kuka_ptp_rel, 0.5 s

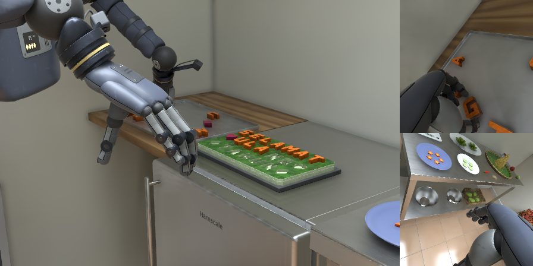R joints -6 104 2 122 75 -49 43, 473 -386 252, 0 0 -100, 100 0 0, 96, tips 15 -12 123, 21 106 124, 4 106 125, -13 107 122, -28 104 102. L joints 77 103 -119 111 45 -75 139, 223 619 28, 0 -1 -100, 37 -93 1, 27, tips 15 -18 125, 15 -76 125, 6 -43 74, -10 -40 66, -22 -39 59. Torso joints 773. Base. Camera 696 -1068 510, -20 93 -30, 98 21 -2

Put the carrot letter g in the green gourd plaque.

L: PTP_REL {A1 -0.21, A2 -0.40, A3 -0.41, A4 -0.36, A5 -0.11, A6 0.49, A7 0.45}
L: GRIP(18.7)
L: SET_thumb({thumb_x -0.1, thumb_y -7.3, thumb_z 0.0})
L: SET_index({index_x 0.1, index_y 4.1, index_z 0.5})
